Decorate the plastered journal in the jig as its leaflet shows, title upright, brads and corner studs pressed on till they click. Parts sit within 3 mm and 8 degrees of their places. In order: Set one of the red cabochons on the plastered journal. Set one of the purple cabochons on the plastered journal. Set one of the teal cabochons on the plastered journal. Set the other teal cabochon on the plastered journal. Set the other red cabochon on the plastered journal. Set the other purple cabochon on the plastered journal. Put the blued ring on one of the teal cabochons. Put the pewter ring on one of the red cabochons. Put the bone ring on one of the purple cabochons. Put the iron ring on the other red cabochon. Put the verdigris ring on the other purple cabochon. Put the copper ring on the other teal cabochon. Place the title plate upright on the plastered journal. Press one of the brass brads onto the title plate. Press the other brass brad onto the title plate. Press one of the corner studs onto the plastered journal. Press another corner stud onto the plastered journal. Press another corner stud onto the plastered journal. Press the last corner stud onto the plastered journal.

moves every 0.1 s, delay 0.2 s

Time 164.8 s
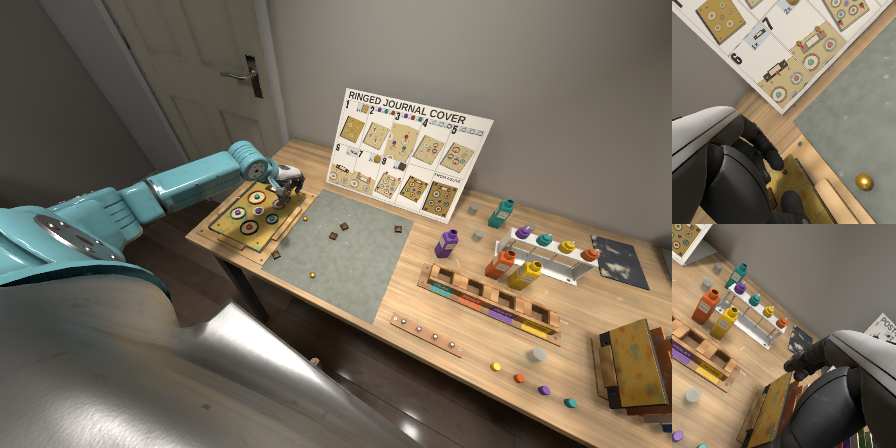C551 R612592259500600500556500583096t515488623i521606624m504606625e609581177 L471636382499600500448500415014t517474606i517433607m506456573e407578311 E534551

L511519488i500499500
L505513495i500499500
L501506499
hold
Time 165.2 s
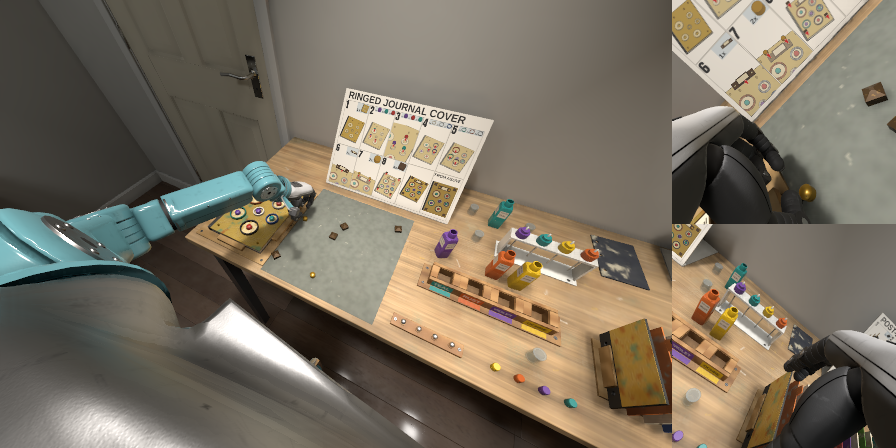C551 R612592259500600500556500583096t515488623i521606624m504606625e609581177 L477643376500600500447500415013t517473606i517433607m506456574e409583309 E534551

hold
hold
L499506499
L499513499
L499516499
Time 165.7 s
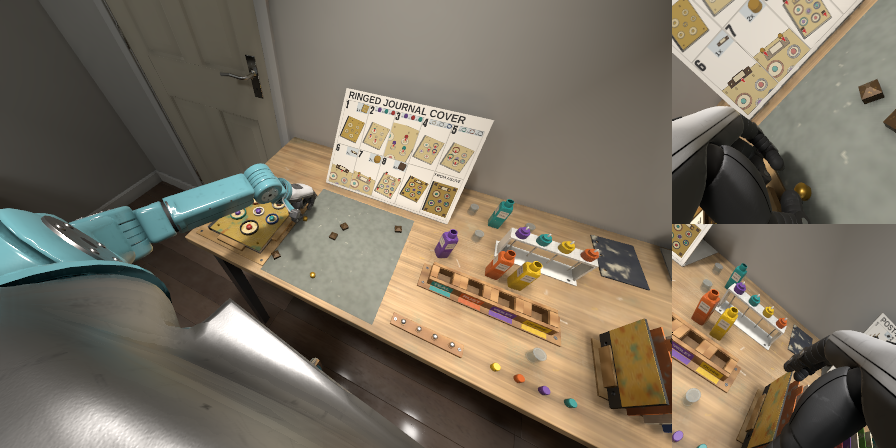C551 R612592259500600500556500583096t515488623i521606624m504606625e609581177 L477645376500600500447500415013t517473606i517433608m506456574e409583309 E534551

L499513499
L500508499
hold
hold
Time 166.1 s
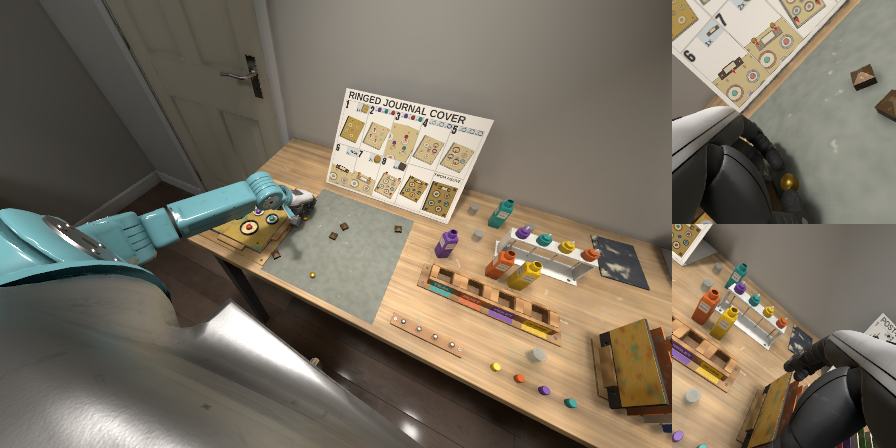C551 R612592259500600500556500583096t515488623i521606624m504606625e609581177 L477650375500600500447500415014t517473606i517433608m506456574e410585307 E534551

Lt500498500i500503500
Lt501495500i501505500
hold
Li500505500
Li500505500
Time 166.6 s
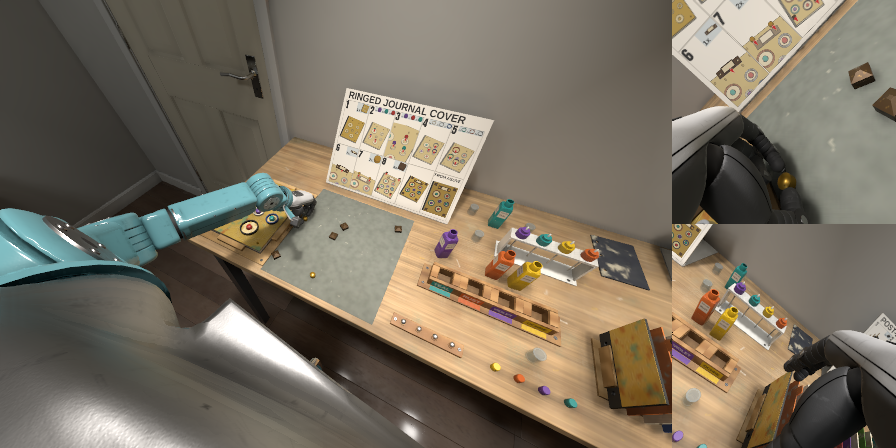C551 R612592259500600500556500583096t515488623i521606624m504606625e609581177 L477650375500600500447500415008t518469606i518437608m506456574e411586307 E534551

Lt500499500i500505500
Lt500498500i501505500
Lt500501500i500501500
Lt500496498i501505497m500500499
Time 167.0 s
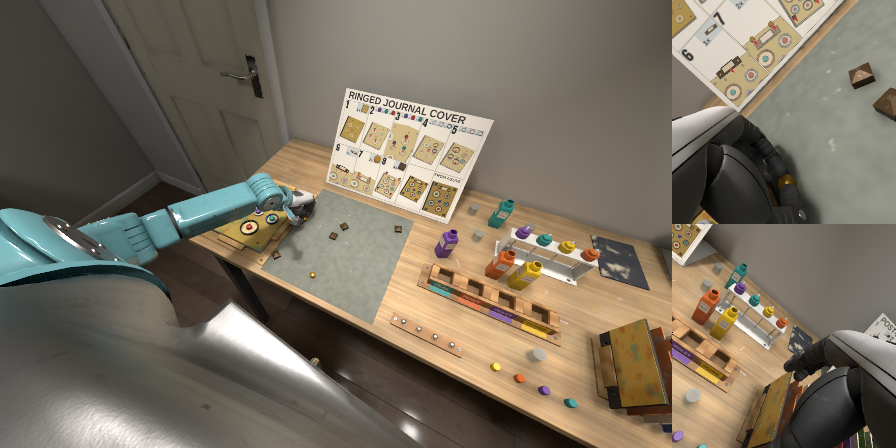C551 R612592259500600500556500583096t515488623i521606624m504606625e609581177 L477650375500600500447500415004t518468606i518442608m506456574e410586307 E534551

Lt501490495i502509494m500500497
Lt501486493i502512492
Lt501487493m500500497
Lt501486493i503514492m500500497
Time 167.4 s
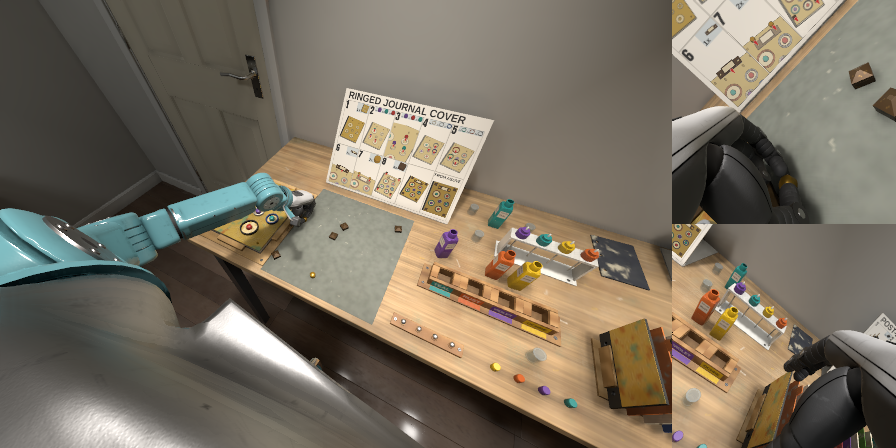C551 R612592259500600500556500583096t515488623i521606624m504606625e609581177 L477650375500600500447500415003t518467606i518442608m506456571e410586307 E534551

Lt500490495i502511494m500500497
Lt500494497i501508496m500500497
Lm500500497
L500498500m500500497
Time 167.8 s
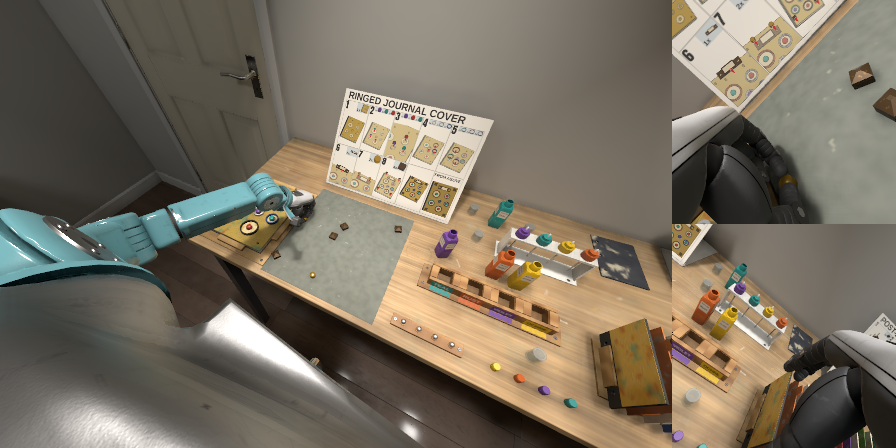C551 R612592259500600500556500583096t515488623i521606624m504606625e609581177 L477650375500600500447500415003t518467606i518442608m506456568e410585308 E534551

L500493500m500500497
L499486501
L498480503m500499498
L494476509500502500500
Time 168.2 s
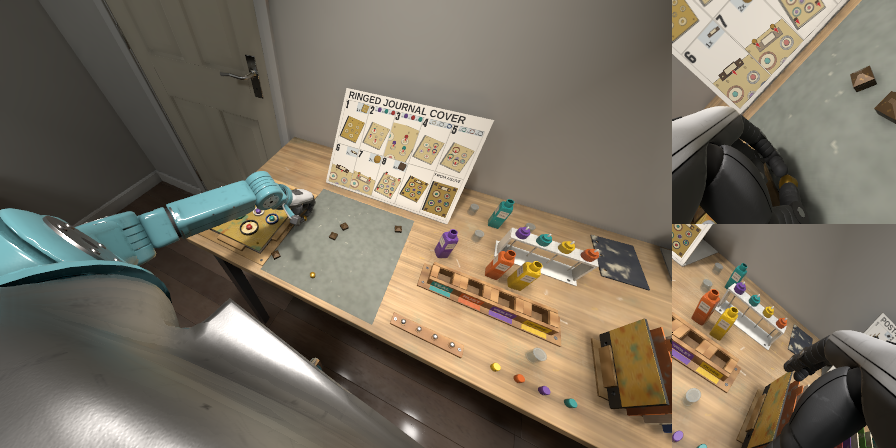C551 R612592259500600500556500583096t515488623i521606624m504606625e609581177 L476647375500600500447500415003t518467606i518442608m506456564e409584308 E534551

L488474519500505500500
L482477528500508500500
L477484535500509500500
L475493537500509500500
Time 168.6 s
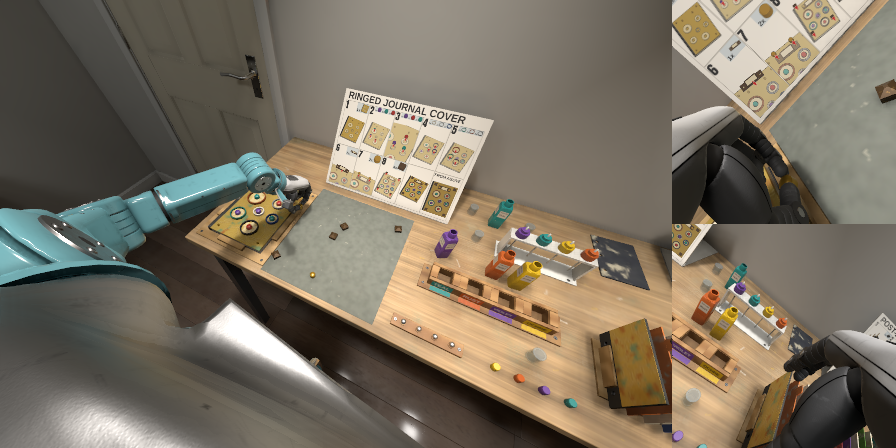C551 R611592257500600500555500583096t515488623i521606624m504606625e610580175 L469637378500600500443500418003t518467606i518442608m506455563e406577307 E534551

L477501535500507500500t500492496i502510495
L482507527500505500500t500490495i502511494
L489510517t501489495i503512493
L494509508t501487493i503513491
